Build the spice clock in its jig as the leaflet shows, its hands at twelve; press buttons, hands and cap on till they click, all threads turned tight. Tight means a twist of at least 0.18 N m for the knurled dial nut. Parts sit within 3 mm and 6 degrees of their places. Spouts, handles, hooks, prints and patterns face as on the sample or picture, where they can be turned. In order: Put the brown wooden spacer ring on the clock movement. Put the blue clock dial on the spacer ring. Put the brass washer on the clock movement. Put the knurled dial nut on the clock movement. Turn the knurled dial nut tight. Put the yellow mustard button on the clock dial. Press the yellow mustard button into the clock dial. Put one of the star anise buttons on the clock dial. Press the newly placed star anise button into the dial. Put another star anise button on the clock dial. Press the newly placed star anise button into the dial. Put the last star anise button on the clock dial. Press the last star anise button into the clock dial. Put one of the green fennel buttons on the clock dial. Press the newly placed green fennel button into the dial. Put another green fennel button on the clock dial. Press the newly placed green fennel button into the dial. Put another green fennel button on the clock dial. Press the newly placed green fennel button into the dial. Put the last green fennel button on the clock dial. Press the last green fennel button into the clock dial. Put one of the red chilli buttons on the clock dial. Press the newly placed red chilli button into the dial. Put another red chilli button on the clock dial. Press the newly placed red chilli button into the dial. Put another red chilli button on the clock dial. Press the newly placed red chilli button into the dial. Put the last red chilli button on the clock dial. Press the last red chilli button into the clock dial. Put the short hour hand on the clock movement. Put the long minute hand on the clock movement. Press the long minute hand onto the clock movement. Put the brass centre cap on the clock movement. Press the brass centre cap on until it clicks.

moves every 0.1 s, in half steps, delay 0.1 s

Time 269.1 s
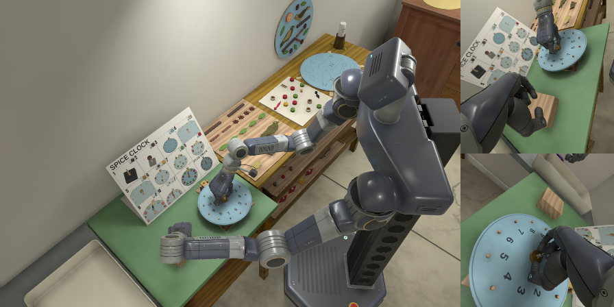C552 R470814444500600500431500428012t517528606i518565608m506545562r490543556l478542551e554785492 L442785384500600500505500400009t517470606i518436608m507456574r490460566l479461560e512756364

R503506503500534500500
R503506503500528500500
R503506503500520500500
R501506501500516500500
R501506501500514500500
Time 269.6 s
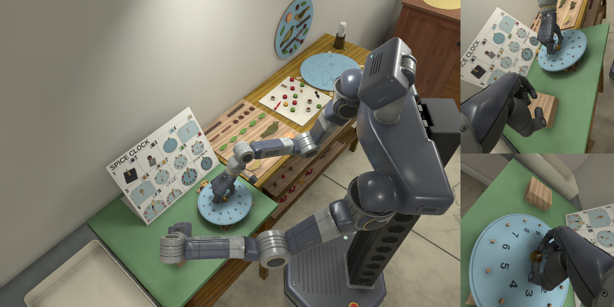C552 R470814444499600500416500446012t517528606i518565608m506545562r490543556l478542551e558787489 L442785384500600500505500400009t517470606i518436608m507456574r490460566l479461560e512756364

R503506503500512500500
R503506503501514499500
R503506503501526499500
R503506503500536500500
R503506503500538500500
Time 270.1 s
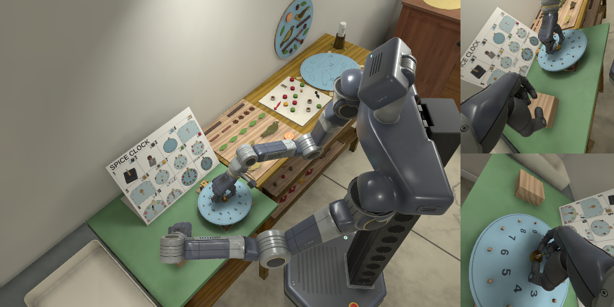C552 R470814444500600500407500462012t516528606i518565608m506545562r490543556l478542551e560788488 L442785384500600500505500400009t517470606i518436608m507456574r490460566l479461560e512756363

R503506503500538500500
R501500501500488500500
hold
hold
hold
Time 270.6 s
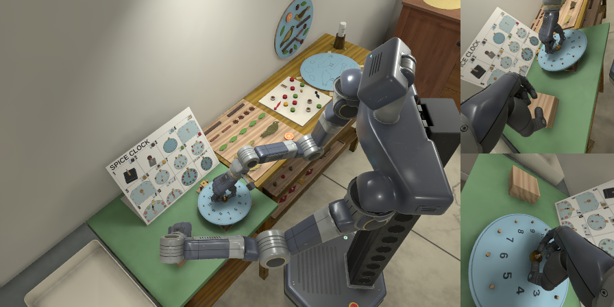C552 R470814444500600500406500467012t517528606i518565608m506545562r490543556l478542551e560788487 L442786384500600500505500400009t517470606i518436608m507456574r490460566l479461560e512756364

hold
R503500500500514500500
R501500501500526500500
R501502501499528501500
R501502501499526501500
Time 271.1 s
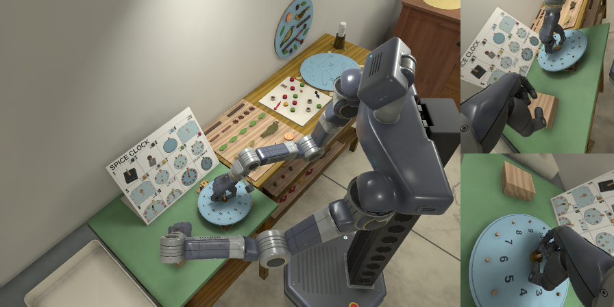C552 R470814444500600500402500479012t516528606i518565608m506545562r490543556l478542551e560789486 L442785384500600500505500400009t517470606i518436608m507456574r490460566l479461560e512756364

R503502503500518500500
hold
hold
hold
R502502504500514500500t506519490
R503502503500526500500
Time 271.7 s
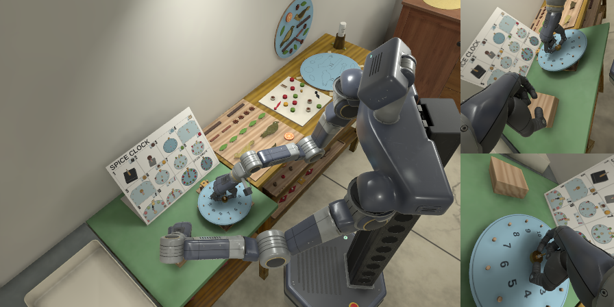C552 R470814444499600500401499489011t514528606i518565608m506545562r490543556l478542551e561789485 L442785384500600500505500400009t517470606i518436608m507456574r490460566l479461560e512756363

R503502503500530500500
R503502503500528500500
R503502503500518500500
hold
hold
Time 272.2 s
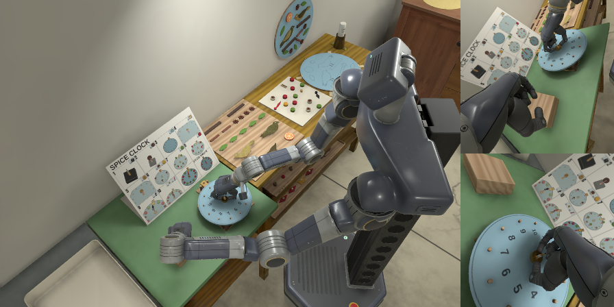C552 R471814444499600500401499510011t515529606i518565608m506545562r490543556l478542551e560788483 L442785384500600500505500400009t517470606i518436608m507456574r490460566l479461560e512756364

R503502503500514500500
R503502503500528500500
R503502503500532500500
R503502503500530500500
R503502503500520500500t507519491
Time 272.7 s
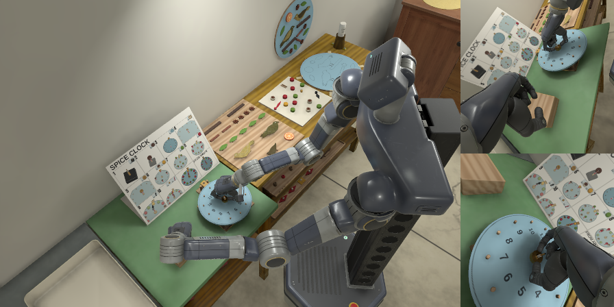C552 R471814444499600500403499526011t514529606i518565608m506545562r490543556l478542551e558788481 L442785384500600500505500400009t517470606i518436608m507456574r490460566l479461560e512756364

hold
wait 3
Rt504510496i501490496
Rt501500500i500499500
Rt500498500i500501500
Rt500497500i500503500
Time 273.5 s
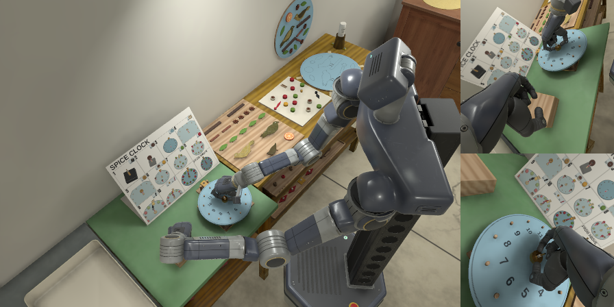C552 R471814444499600500406499534011t514528606i518565608m506545562r490543556l478542551e557787480 L442785384500600500505500400009t517470606i518436608m507456574r490460566l479461560e512756364

Rt499496500i499504500
Rt499496501
Rt500498500i499503500m500499503r500499502l500499501
Rt502499500i500501499m500499506r500496504l501497503
Rr500499505l501498505
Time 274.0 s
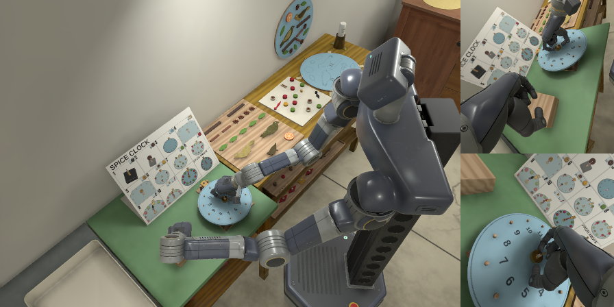C552 R471814444499600500406499534019t514523607i517570609m506545563r490543556l478541551e557788480 L442785384500600500505500400009t517470606i518436608m507456574r490460566l479461560e512756364

Rt502500500m500500506r500499503
R501484501m500500506r500501504
R501460501i499500500m500500505l500501503
R501442501t501500500r500501503
R501438499r500500502l500500502
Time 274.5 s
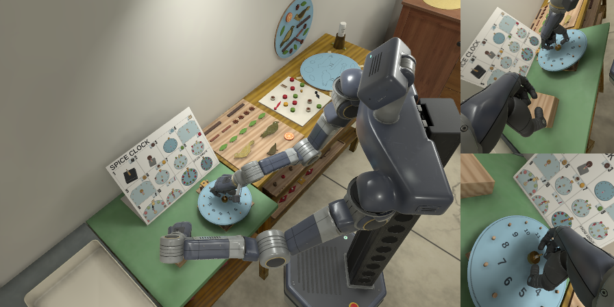C552 R471810444499600500406499534019t516523607i517570608m506544573r490541563l478539556e556787480 L442785384500600500505500400009t517470606i518436608m507456574r490460566l479461560e512756364

R501452499m500500501
R503476500r500499501l501500501
Rr500499501l501500501
hold
Rr500499501
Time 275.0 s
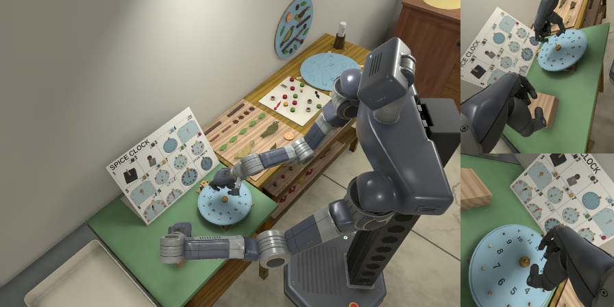C552 R471800444499600500406499534019t517523607i517570608m506544574r490540565l479539559e551785479 L442785384500600500505500400009t517470606i518436608m507456574r490460566l479461560e512756363

Rt500500501i500501502m500500501
Rt501495508i500508510m499501511
Rt501483516i501522517m498514534
Rt500471515i504530513m499544546
Rt500471507i505522505m501557536
Rt498482500i506509500m502547515
Rt498492499i504505499m501524502
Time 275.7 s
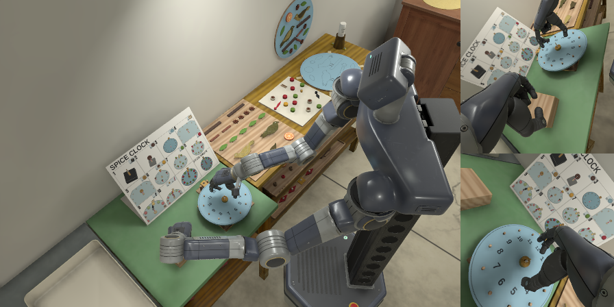C552 R471800444499600500406499534081t517496624i520601625m505582623r490540566l479539559e551785479 L442785384500600500505500400009t517470606i518436608m507456574r490460566l479461560e512756363

hold
hold
Rm500501500
hold
R508500515t500508502i500487502m500492500
R521502539500496500500t500512502i500484502m500488500
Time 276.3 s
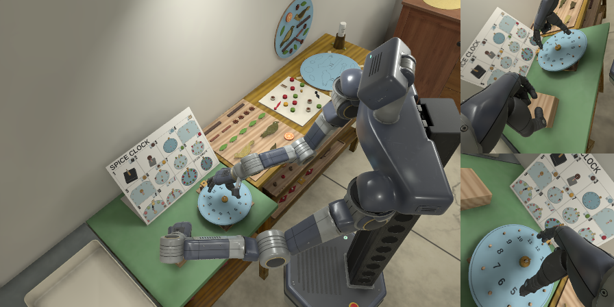C552 R471800444499600500406499534096t515488623i524606624m506606625r490540566l479539559e551785479 L442785384500600500505500400009t517470606i518436608m507456574r490460566l479461560e512756363

R536504564500492500500t500511501i500486501m500489500
R546504583500488500500t500511500i500490500m500488500
R549506592500484500500t500509500i500491500m500488500
R550506593500480500500t500510500i500490500m500488500
R552506591500480500500t500510500i500490500m500488500
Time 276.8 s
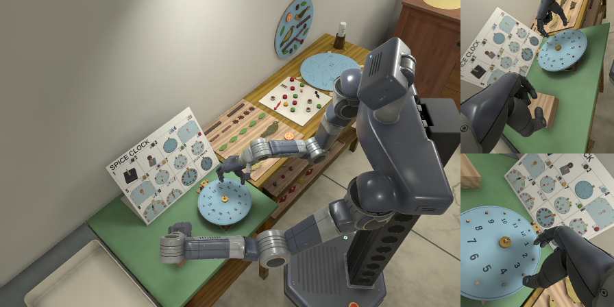C552 R480802462499600500403499525067t515504625i524585626m506588626r490540566l479539559e567791484 L442785384500600500505500400009t517470606i518436608m507456574r490460566l479461560e512756363

R550506590501480499500t500509500i500489500m500488500
R549506592501478499500t500509500i500494500m500495500
R549506592500478500500t500509500i500496500m500495500
R552508591500478500500t500506499i499494499m500495499r500500499
R552508591501478499500t500501500i500499500m500497500r499500500
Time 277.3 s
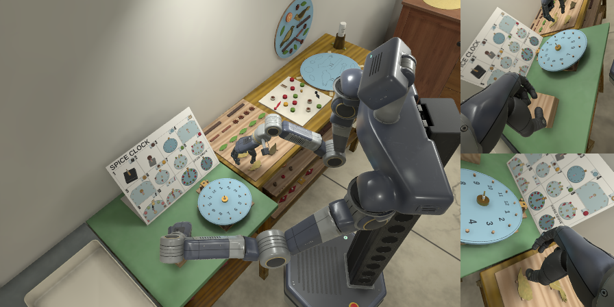C552 R494804487499600499400499506039t515519625i524572626m506574626r490540566l479539559e585793481 L442785384500600500505500400009t517470606i518436608m507456574r490460566l479461560e512756364

R550506593501478499500t500507499i500497499m500497499
R549506592500476500500t500501500i500502500m500501500r500500501
R549506592500476500500
R550506593501478499500i500502500
R552506591501478499500
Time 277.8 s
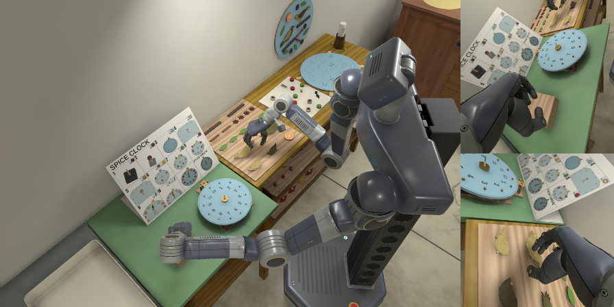C552 R507806512499600499401499484032t515523624i523570625m506571625r490540566l479540559e585793480 L442785384500600500505500400009t517470606i518436608m507456574r490460566l479461560e512756364

R550506590501478499500
R550506590500478500500e474492555
R550506590500478500500
R550506593501478499500
R549506592501478499500
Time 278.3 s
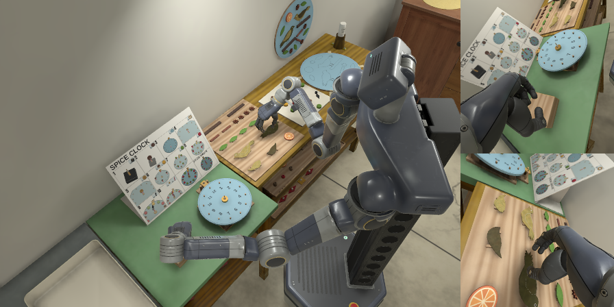C552 R521808538500600499407499464034t515522624i523571625m506571625r490540566l479540559e577791492 L442785384500600500505500400009t517470606i518436608m507456574r490460566l479461560e512756364

R550506590501478499500
R550506590503480500500
R550506590501480501500
R550504590500478500500
R549504589501480499500
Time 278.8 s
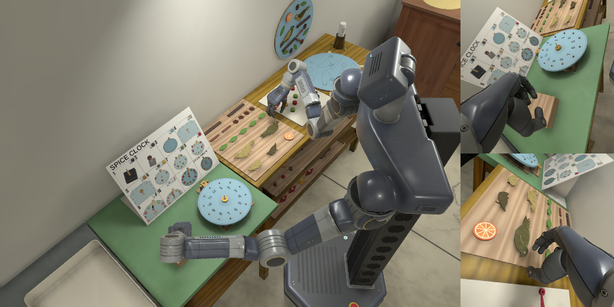C552 R535810563499600499416499446034t515522624i523571625m506571625r490540566l479540559e574784513 L442785384500600500505500400009t517470606i518436608m507456574r490460566l479461560e512756364

R547506587501484499500
R544506576501488499500
R535502559503492500500
R521502536503496500500
R509500514
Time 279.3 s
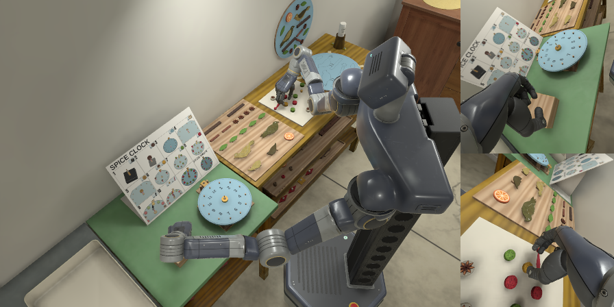C552 R547811585500600500424500435034t515522624i523571625m506571625r490540566l479540559e577770533 L442785385500600500505500400009t517470606i518436608m507456574r490460566l479461560e512756364

R503498500500500500500
hold
hold
hold
hold
R500498494
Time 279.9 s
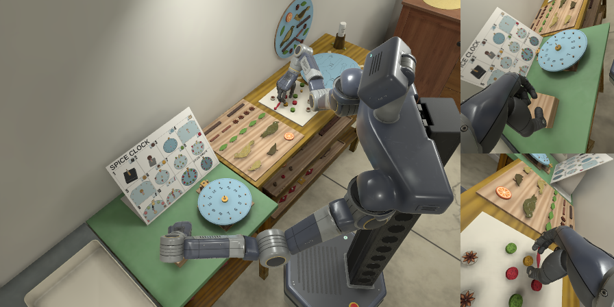C552 R548811587500600500425500434034t515522624i523571625m506571625r490540566l479540559e577768535 L442785384500600500505500400009t517470606i518436608m507456574r490460566l479461560e512756363

hold
hold
hold
R500514500
R499528501
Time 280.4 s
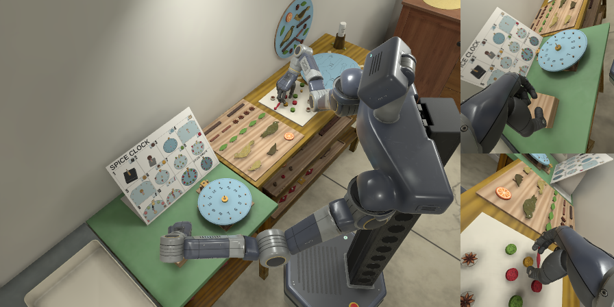C552 R547812587500600500425500434034t515522624i523571625m506571625r490540566l479540559e577768534 L442785384500600500505500400009t517470606i518436608m507456574r490460566l479461560e512756364

R500530500
R501526499503498500500
R503518497
R501508499500500500500
R501500499
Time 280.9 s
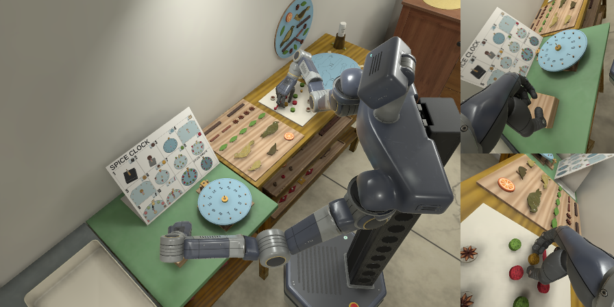C552 R547819587500600500425500434034t515522624i523571625m506571625r490540566l479540559e577769534 L442785385500600500505500400009t517470606i518436608m507456574r490460566l479461560e512756364

hold
Rt500505500i500497500m500496500
Rt500512500i500489500m500489500
Rt500506500i500494500m500494500
Rt500505499r500500499
Rt501510497i499497499m500497498r500500497l500500498
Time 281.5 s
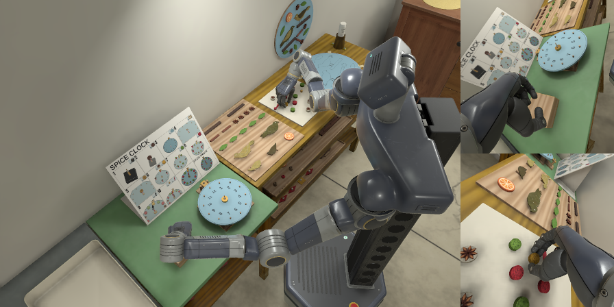C552 R547819587500600500425500434019t515529625i524564626m506564625r490540566l479540559e577768534 L442785384500600500505500400009t517470606i518436608m507456574r490460566l479461560e512756364

Rt501514495i499494498m500494497
R500494497t501512496r500500497l501500497
R492478485i499493498m500494498r500500497
R482464470t500511497r500500497l501501498
R464466445500502500500r500500497l500500498
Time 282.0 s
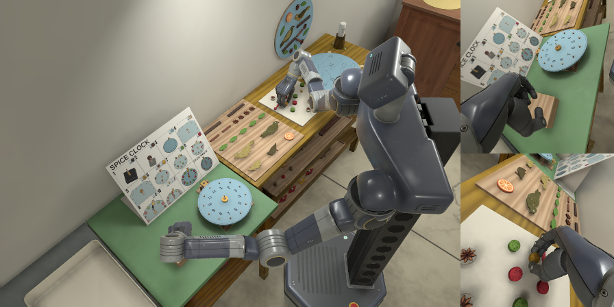C552 R546817586500600500425500434017t516532623i523564625m506564624r490540562l479540556e577769533 L442785385500600500505500400009t517470606i518436608m507456574r490460566l479461560e512756364

R450476424r500500497l500500498
R443486414500502500500
R441492413500504500500t501512497r500501497l500501498
R441494413499504501500
R443494414499504501500
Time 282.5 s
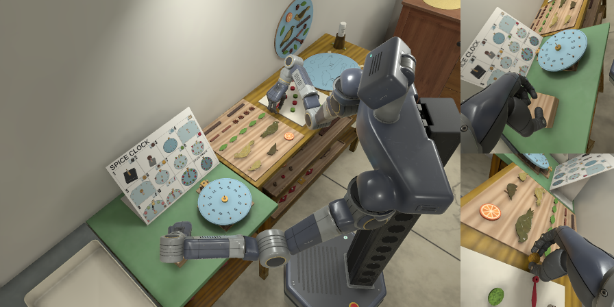C552 R533812567501600501423501436017t515532624i523563625m506564625r490540558l479540553e572781518 L442785384500600500505500400009t517470606i518436608m507456574r490460566l479461560e512756363

R443494414r500501499l500501498
R443492414499504501500
R443492414
R442494416500504500500r499502499
R442494416500504500500
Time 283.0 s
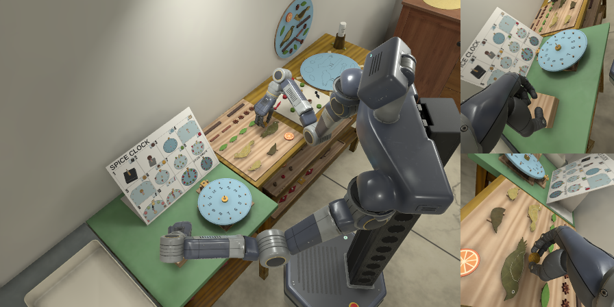C552 R516810543500600500421500438017t515532624i523563625m506564625r490541557l478542551e570787503 L442785384500600500505500400009t517470606i518436608m507456574r490460566l479461560e512756364

R443494414
R443494414499504501500
R442494416
R443492414499504501500
R443492414
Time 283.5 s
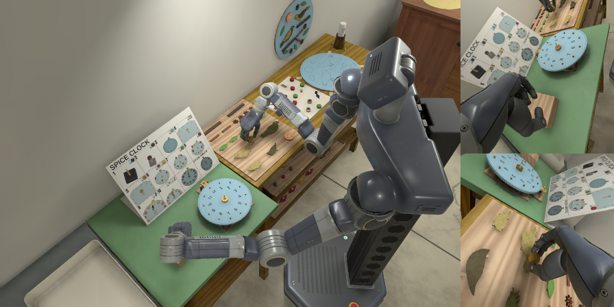C552 R499809520501600500419501441017t515532624i523563625m506564625r490543556l478542551e570790494 L442785384500600500505500400009t517470606i518436608m507456574r490460566l479461560e512756364

R442494416501504501500
R442494416501504501500
R443492417499504501500
R443492417499504501500
R443494414
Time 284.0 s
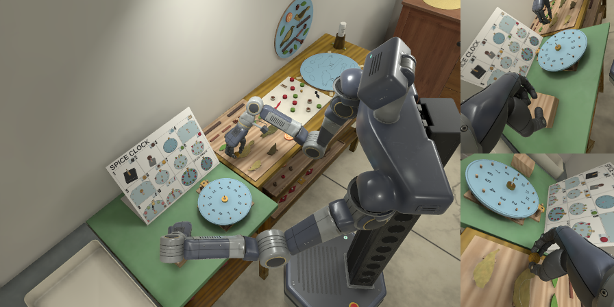C552 R482807496501600500417501444017t515532624i523563625m506564625r490543556l478542551e566790491 L442785384500600500505500400009t517470606i518436608m507456574r490460566l479461560e512756364

R443494414500502500500
R442492416499504501500
R443492417500504503500
R444494419
R447496421499502501500
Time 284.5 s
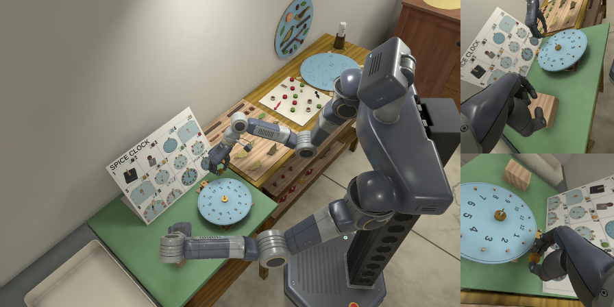C552 R466805473501600500415501447017t515532624i523563625m506564625r490543556l478542551e556786489 L442785384500600500505500400009t517470606i518436608m507456574r490460566l479461560e512756364

R458498437
R471502454
R485502478501502501500
hold
R503498503
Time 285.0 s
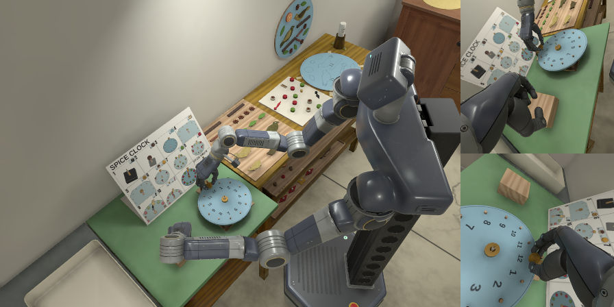C552 R455806458501600501415501448017t515532624i523563625m506564625r490543556l478542551e547782486 L442786384500600500505500400009t517470606i518436608m507456574r490460566l479461560e512756364

hold
hold
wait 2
R503500503
hold
R503498503
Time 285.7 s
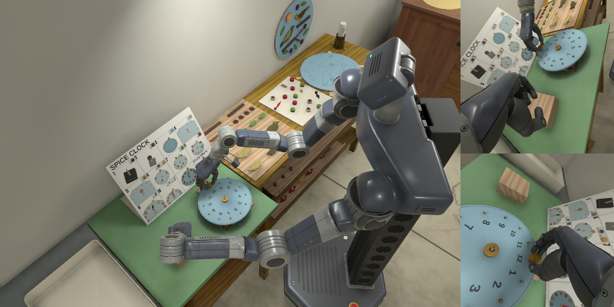C552 R455806458500600501415501448017t515532624i523563625m506564625r490543556l478542551e547782486 L442785384500600500505500400009t517470606i518436608m507456574r490460566l479461560e512756363

hold
hold
R503504500
R504510501497500500500
R504514501
R503512503
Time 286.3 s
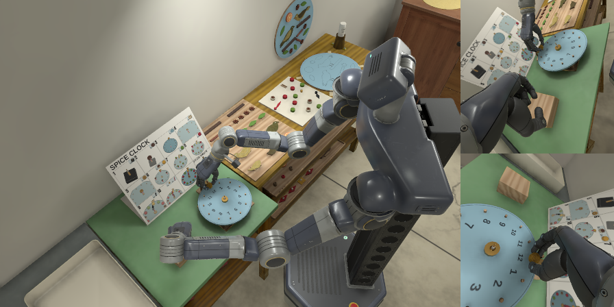C552 R455807458500600500415500448017t515532624i523563625m506564625r490543556l478542551e548783486 L442785384500600500505500400009t517470606i518436608m507456574r490460566l479461560e512756363

R501508501
R503506500t501509498i500496499m500496499
R503504500t500503499i500498499m500498499
Rt500499500i500501500m500501500
Rt500498500i499502500m500502500
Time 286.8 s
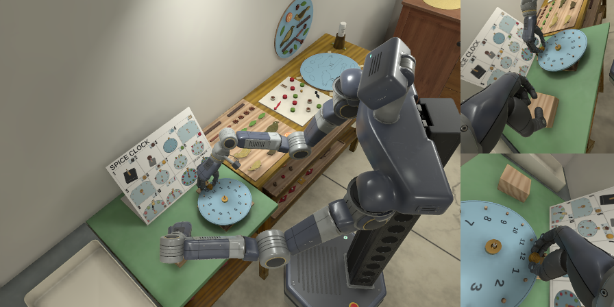C552 R456810459500600499414500448017t515532624i524564625m506564625r490543556l478542551e549783486 L442785384500600500505500400009t517470606i518436608m507456574r490460566l479461560e512756363

Rt500497500i500503500m500503500
Ri500503500
hold
Rt500498500r500499502l500499501
R501496501t500498500r500498506l500498505
